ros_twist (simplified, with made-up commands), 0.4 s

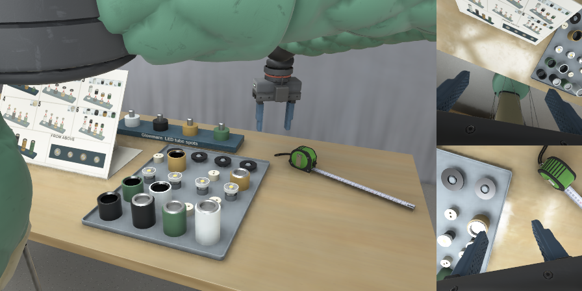R 734 -402 159, 0 0 -100, 32 -95 0, 64. L 618 171 483, 0 0 -100, 0 -100 0, 110. Camera -150 -400 511, 89 14 -43, 16 -99 1

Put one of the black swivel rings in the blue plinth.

right_twist: {linear: {x: 0.019, y: 0.035, z: -0.010}, angular: {x: -0.01, y: -0.02, z: 0.03}}
right_gripper: {position: 0.064}
left_twist: {linear: {x: -0.001, y: 0.000, z: 0.000}, angular: {x: 0.00, y: 0.00, z: 0.00}}
left_gripper: {position: 0.110}
